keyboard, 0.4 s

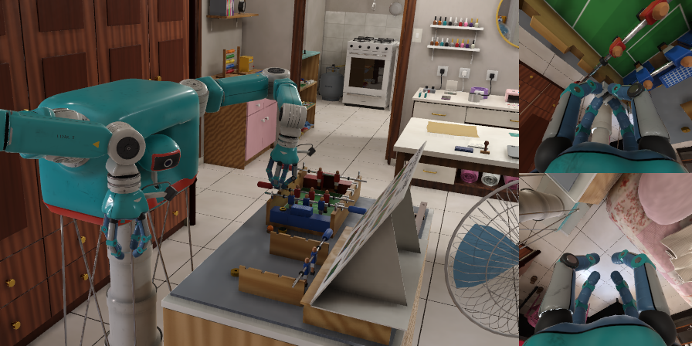R -237 494 931, 0 100 -1, -38 -1 -92, 27, tips 0 -20 123, 21 0 123, 0 20 123, -21 0 123. L 83 563 1510, -13 99 3, 92 13 -38, 14, tips 0 14 123, 14 0 123, 0 -14 123, -14 0 123. Base. Camera 675, 1 33 94, 100 -4 0

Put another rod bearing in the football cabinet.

L> d2 f9 s2 k2 q1 j1 x14
